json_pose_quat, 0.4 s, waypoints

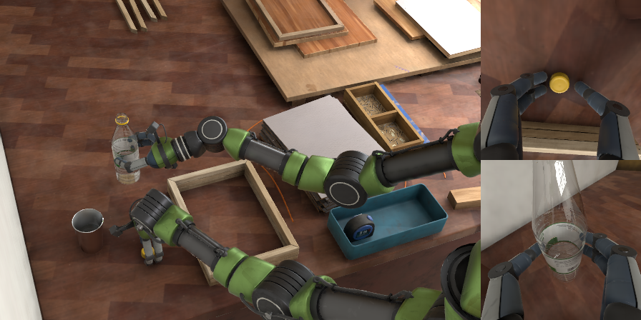R 896 -171 129, 92 0 -40, 0 -100 0, 54, tips 0 -34 145, 12 36 146, -12 38 146. L 750 -3 17, 0 0 -100, 73 -68 0, 42, tips 0 30 145, 12 -29 146, -12 -29 147. Camera 242 817 1344, 23 -65 -72, -92 -39 6
{"right": {"position": [0.896, -0.171, 0.129], "rotation": [0.001, 0.837, -0.002, 0.547], "gripper": 0.054, "thumb": [0.000, -0.034, 0.145], "index": [0.012, 0.036, 0.146], "middle": [-0.012, 0.038, 0.146]}, "left": {"position": [0.750, -0.003, 0.017], "rotation": [0.000, -0.916, -0.400, 0.002], "gripper": 0.042, "thumb": [0.000, 0.030, 0.145], "index": [0.012, -0.029, 0.146], "middle": [-0.012, -0.029, 0.147]}}

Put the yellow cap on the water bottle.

{"right": {"position": [0.896, -0.172, 0.129], "gripper": 0.039, "thumb": [0.000, -0.004, 0.135], "index": [0.012, 0.011, 0.140], "middle": [-0.012, 0.013, 0.141]}, "left": {"position": [0.749, -0.003, 0.013], "gripper": 0.026, "thumb": [0.000, 0.022, 0.145], "index": [0.012, -0.022, 0.146], "middle": [-0.012, -0.022, 0.146]}}
